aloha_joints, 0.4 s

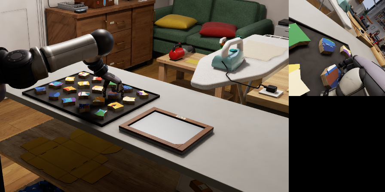R joints 110 45 47 93 -112 -76 120, 547 -285 857, 0 0 -100, 38 -93 0, 45, tips 13 0 105, 13 78 106, 5 36 63, -8 33 55. Torso joints 742. Base. Camera -913 -849 1522, 88 26 -39, 29 -96 3
[1.916, 0.779, 0.818, 1.616, -1.955, -1.335, 2.100, 0.55, 0.013, 0.000, 0.105, 0.013, 0.078, 0.106, 0.005, 0.036, 0.063, -0.008, 0.033, 0.055, 0.742, 0.000, 0.000, 0.000]

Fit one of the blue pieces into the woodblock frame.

[1.917, 0.779, 0.816, 1.616, -1.954, -1.333, 2.099, 0.31, 0.014, 0.015, 0.105, 0.014, 0.063, 0.105, 0.005, 0.036, 0.060, -0.008, 0.033, 0.052, 0.742, 0.000, 0.000, 0.000]
